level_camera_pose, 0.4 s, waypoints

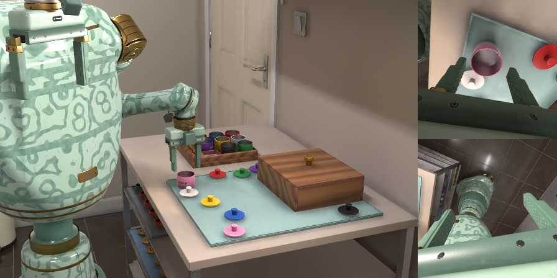R -254 191 854, 0 100 0, -57 0 -82, 110. L -75 593 1520, 1 100 -1, 91 0 42, 66. Base. Camera 670, 0 32 95, 100 1 0
R437548463500600500443500418110 L481648630501600499591500542066 B500500500

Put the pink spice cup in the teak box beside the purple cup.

L481655629501600499591500542069
